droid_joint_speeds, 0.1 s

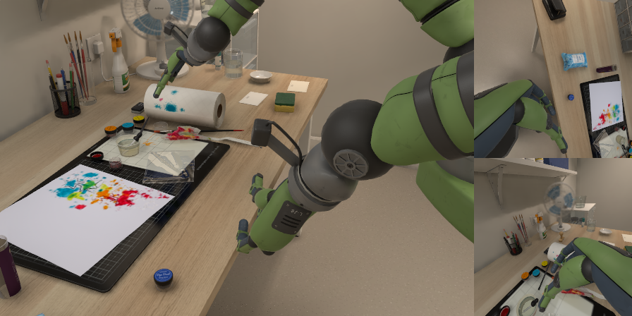R joints 53 26 11 105 65 -41 -4, 508 -790 197, 52 -29 -80, -44 -90 4, 33, tips 15 5 146, 15 73 144, 6 34 80. L joints -5 44 28 105 -31 23 111, 567 -156 256, -17 -89 -43, -50 -30 81, 32, tips 16 -6 146, 15 -72 143, 6 -34 80. Torso joints 475. Camera 821 330 646, -37 -78 -50, -90 43 1

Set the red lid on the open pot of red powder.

[-0.12, 0.48, -0.07, -0.77, 0.39, 0.42, -0.96, 0.74, 0.000, 0.000, 0.000, -0.001, -0.017, -0.005, -0.001, -0.001, -0.024, -0.12, 0.46, 0.10, -0.62, 0.41, 0.52, 0.13, 0.75, 0.000, 0.000, 0.000, 0.000, 0.000, 0.000, 0.000, 0.000, 0.000, 0.000]
